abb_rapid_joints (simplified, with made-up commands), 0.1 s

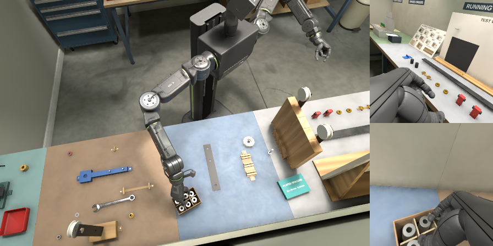R joints 87 94 -101 82 77 -39 65, 463 -634 75, 32 28 -91, 51 -85 -9, 15, tips 13 20 105, 12 59 106, 5 36 62, -8 34 56, -18 33 50. L joints 59 121 -76 129 114 -7 45, 401 404 193, 47 -67 -58, -82 -57 0, 15, tips 13 -20 104, 13 -59 105, 5 -36 62, -8 -34 55, -18 -33 50. Torso joints 700. Base. Camera 610 -709 1098, -39 27 -88, 64 77 -5
T_ROB_R: MoveAbsJ [87.3,94.1,-100.8,82.3,77.1,-39.5,64.6], v10, fine, tool0;
T_ROB_R: g_MoveTo 15.0;
T_ROB_R: Set_thumb [12.6,19.9,104.6];
T_ROB_R: Set_index [12.5,58.6,105.5];
T_ROB_R: Set_middle [5.2,36.4,62.1];
T_ROB_R: Set_ring [-7.9,33.7,55.5];
T_ROB_R: Set_little [-17.6,32.6,49.7];
T_ROB_L: MoveAbsJ [58.5,121.1,-76.5,129.2,114.5,-7.2,45.0], v10, fine, tool0;
T_ROB_L: g_MoveTo 14.9;
T_ROB_L: Set_thumb [12.7,-20.0,104.3];
T_ROB_L: Set_index [12.8,-58.5,105.3];
T_ROB_L: Set_middle [5.1,-36.3,62.0];
T_ROB_L: Set_ring [-8.0,-34.3,54.9];
T_ROB_L: Set_little [-17.7,-32.9,50.0];
Set_torso [700.4];
Set_base [0.0,0.0,0.0];

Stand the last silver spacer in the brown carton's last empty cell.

T_ROB_R: MoveAbsJ [88.2,95.6,-98.4,84.0,84.7,-50.1,60.2], v150, fine, tool0;
T_ROB_R: g_MoveTo 14.9;
T_ROB_R: Set_thumb [12.6,20.0,104.6];
T_ROB_R: Set_index [12.3,58.9,105.5];
T_ROB_R: Set_middle [5.2,36.7,62.0];
T_ROB_R: Set_ring [-8.0,33.7,55.7];
T_ROB_R: Set_little [-17.9,33.1,49.2];
T_ROB_L: g_MoveTo 15.0;
T_ROB_L: Set_thumb [13.0,-20.3,104.4];
T_ROB_L: Set_index [12.7,-58.2,105.2];
T_ROB_L: Set_middle [4.8,-36.6,61.8];
T_ROB_L: Set_little [-17.3,-33.2,49.5];
